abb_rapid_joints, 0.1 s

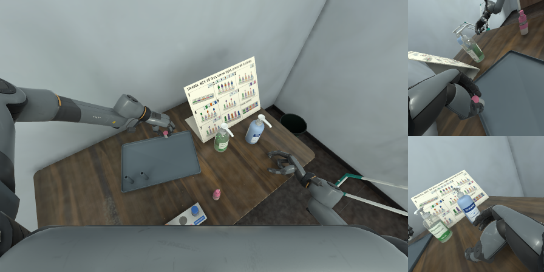R joints -24 40 -14 81 -28 38 124, 411 -300 65, 24 89 -40, 97 -26 1, 54, tips 17 11 123, 27 82 125, 6 82 125, -13 40 67. L joints 77 55 -127 77 2 31 63, 551 186 86, 0 0 -100, -17 99 0, 14, tips 17 -32 123, 25 -60 124, 6 -65 124, -13 -42 57. Torso joints 736. Base. Head 0 57. Camera 120 0 727, 55 0 -84, 0 -100 0
T_ROB_R: MoveAbsJ [-24.1,40.0,-14.3,80.8,-28.3,38.5,124.2], vmax, fine, tool0;
T_ROB_R: g_MoveTo 54.2;
T_ROB_R: Set_thumb [16.8,11.1,123.3];
T_ROB_R: Set_index [26.7,81.9,124.7];
T_ROB_R: Set_middle [5.6,81.6,124.8];
T_ROB_R: Set_ring [-13.1,40.3,67.1];
T_ROB_L: MoveAbsJ [77.1,55.2,-126.9,77.2,2.4,31.0,63.2], vmax, fine, tool0;
T_ROB_L: g_MoveTo 14.4;
T_ROB_L: Set_thumb [16.7,-31.6,123.3];
T_ROB_L: Set_index [24.7,-60.4,124.4];
T_ROB_L: Set_middle [5.6,-64.6,124.4];
T_ROB_L: Set_ring [-13.5,-41.9,56.9];
Set_torso [735.6];
Set_base [0.0,0.0,0.0];
Set_head [-0.1,57.0];

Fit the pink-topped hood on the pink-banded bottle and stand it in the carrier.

T_ROB_R: MoveAbsJ [-24.1,40.0,-14.3,80.9,-28.3,38.4,124.2], vmax, fine, tool0;
T_ROB_R: Set_thumb [16.9,11.2,123.7];
T_ROB_R: Set_index [26.4,81.8,124.7];
T_ROB_R: Set_middle [5.6,81.0,124.3];
T_ROB_R: Set_ring [-13.2,40.3,66.7];
T_ROB_L: MoveAbsJ [78.3,55.9,-127.4,77.9,2.0,31.5,64.1], vmax, fine, tool0;
T_ROB_L: g_MoveTo 0.0;
T_ROB_L: Set_thumb [18.7,-46.6,118.3];
T_ROB_L: Set_index [23.7,-52.5,121.7];
T_ROB_L: Set_middle [5.6,-56.5,121.3];
T_ROB_L: Set_ring [-13.4,-42.4,56.4];
